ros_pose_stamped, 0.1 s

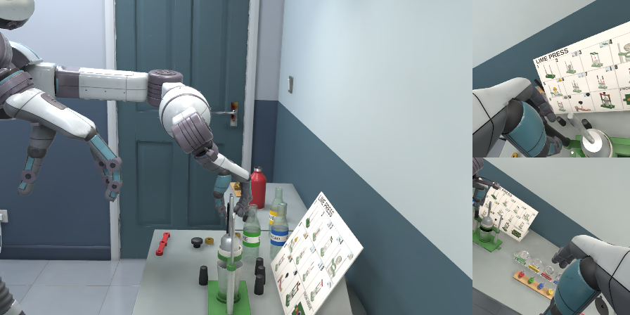R 432 -542 445, 0 0 -100, 100 0 0, 119, tips 21 -14 152, 30 130 154, 6 130 155. L 735 -101 238, 0 -1 -100, -86 -50 1, 30, tips 22 -33 153, 30 -84 155, 5 -84 154. Base. Camera 658 -1318 702, 7 97 -25, 100 -6 4
right_pose: {position: {x: 0.4323, y: -0.5423, z: 0.4447}, orientation: {x: -0.707, y: -0.707, z: 0.000, w: 0.000}}
right_gripper: {position: 0.1190}
right_thumb: {thumb_x: 0.0213, thumb_y: -0.0135, thumb_z: 0.1519}
right_index: {index_x: 0.0300, index_y: 0.1296, index_z: 0.1536}
right_middle: {middle_x: 0.0057, middle_y: 0.1302, middle_z: 0.1545}
left_pose: {position: {x: 0.7349, y: -0.1008, z: 0.2383}, orientation: {x: 0.867, y: -0.499, z: 0.000, w: 0.005}}
left_gripper: {position: 0.0305}
left_thumb: {thumb_x: 0.0216, thumb_y: -0.0327, thumb_z: 0.1535}
left_index: {index_x: 0.0296, index_y: -0.0835, index_z: 0.1546}
left_middle: {middle_x: 0.0054, middle_y: -0.0836, middle_z: 0.1543}
base: {forward: 0.0000, left: 0.0000, turn_left: 0.000}

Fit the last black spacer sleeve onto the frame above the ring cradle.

right_pose: {position: {x: 0.4322, y: -0.5423, z: 0.4447}, orientation: {x: -0.707, y: -0.707, z: 0.000, w: 0.000}}
left_pose: {position: {x: 0.7350, y: -0.1007, z: 0.2729}, orientation: {x: 0.867, y: -0.499, z: 0.000, w: 0.005}}
left_gripper: {position: 0.0319}
left_thumb: {thumb_x: 0.0217, thumb_y: -0.0319, thumb_z: 0.1534}
left_index: {index_x: 0.0295, index_y: -0.0842, index_z: 0.1547}
left_middle: {middle_x: 0.0054, middle_y: -0.0842, middle_z: 0.1543}
base: {forward: 0.0001, left: 0.0000, turn_left: 0.000}
